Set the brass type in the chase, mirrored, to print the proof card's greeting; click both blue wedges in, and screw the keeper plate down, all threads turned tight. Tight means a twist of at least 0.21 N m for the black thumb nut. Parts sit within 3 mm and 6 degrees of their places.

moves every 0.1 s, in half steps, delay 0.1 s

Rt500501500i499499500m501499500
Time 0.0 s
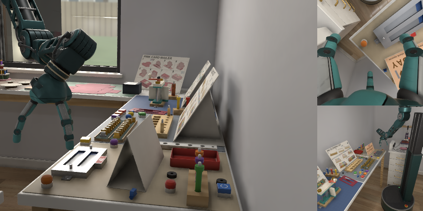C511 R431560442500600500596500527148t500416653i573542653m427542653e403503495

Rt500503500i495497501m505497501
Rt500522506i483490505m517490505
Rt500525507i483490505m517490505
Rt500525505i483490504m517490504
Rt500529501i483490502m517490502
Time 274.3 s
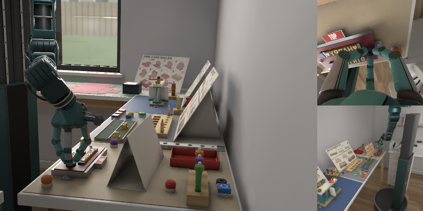C511 R439579453499600500410500457015t500484653i514508652m486508653e403515509

R500510500498628499500t500499500
R499510502498624499500
R501508502499620498500t500501500i498499499m502499499
R502502501499590498500t500506497i492495496m508495496
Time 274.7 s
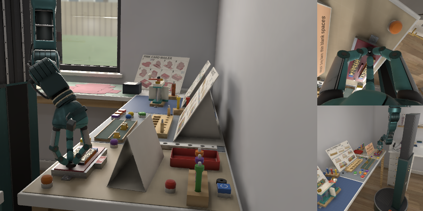C511 R439579453499600500409499541016t500484652i514508652m485508652e400521523

R502494501499546498500t500510496i486492493m514492493
R502492501t500511495i486492492m514492492
R502492499t500510495
Rt500508496i488493493m512493493
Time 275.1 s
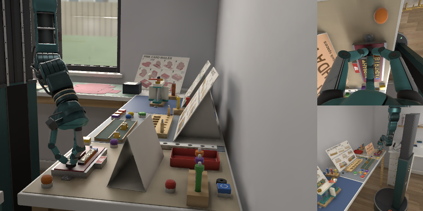C511 R439579453500600500425500567013t500486651i513507652m486508652e400522526

Rt500506497i491495495m510494495
Rt500504498i493496496m508495496
R502492499500472500500i494496496m507496496
R502494501500428500500t500502499i495497497m506497497
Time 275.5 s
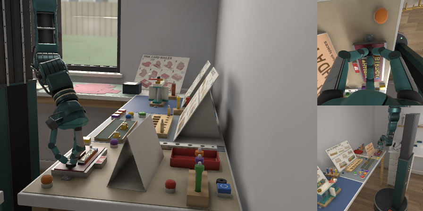C511 R439578453500600500424500566009t500488650i511507651m487507651e400522525

R498500501502396501500t500495503i505503503m495503503
R498502499500382500500
R501500498500378500500t500496502m495503503
R500502500502376501500
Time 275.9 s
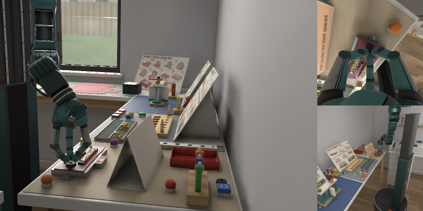C511 R439578453500600499400500498013t500485652i512507652m487508652e401517514

R500500500502374501500
R502500501502374501500
R502500501504380501500
R502500501506392502500
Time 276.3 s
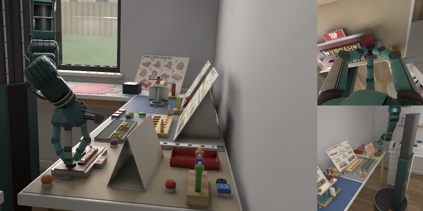C511 R439578453500600499438500421015t500484652i513508652m486508652e408506499

R502498501508402502500
R500498500504398501500
R499498502501388498500
R501506504499412498500
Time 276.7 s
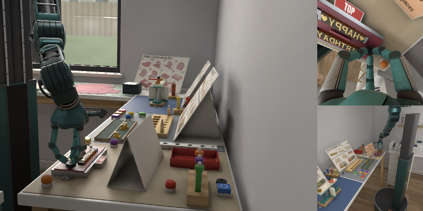C511 R439578453499600502508502400015t500484652i514508652m486508652e418493489

R501514504496460499500
R499514502496526499500
R499512502498584499500
R498510501500616500500
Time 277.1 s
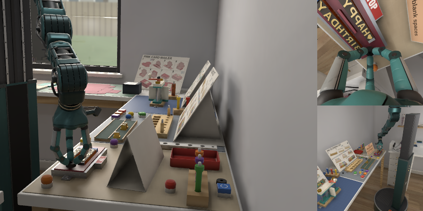C511 R439579453500600500521500402015t500484652i514508652m487508652e417495491

R500510500500626500500
R499510502501628498500i501501500m499501501
R499510502501630498500
R499510502501628498500i501501501m498501501
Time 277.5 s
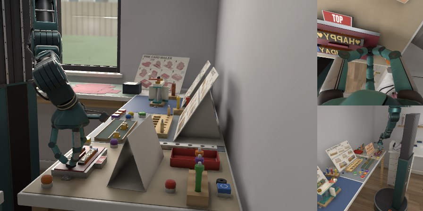C511 R439579453499600500439499421015t500484652i514508652m487508652e406509502

R499510502501628498500
R499510502499628498500
R501510502499628498500i499500500
R501510502499624498500m498501502
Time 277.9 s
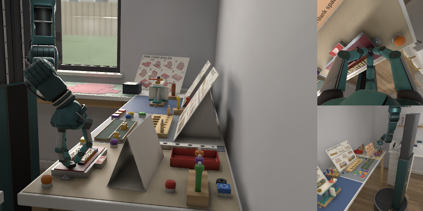C511 R439579453499600500400499498016t500484652i515508653m486508652e401519517

R500510500499622498500t500499501
R502504501499594498500
R502496501499550498500i499500499m498501502
R502494501500492500500
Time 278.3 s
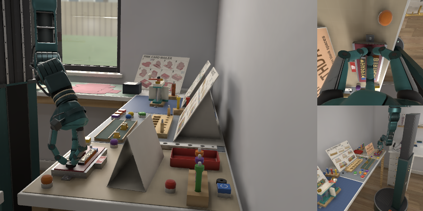C511 R439579454500600500424500565016t500484653i514508653m486508653e400522526

R501494498500436500500
R500496500500398500500m501500499
R500498500501382498500i501500501
R502498501501376498500
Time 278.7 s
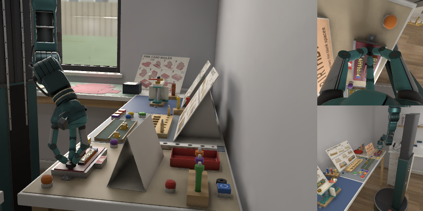C511 R439578453499600500402499522016t500483653i514508652m485509653e401519518

R502500499501376498500
R502500499500376500500
R501500498502376501500
R502498501502380501500
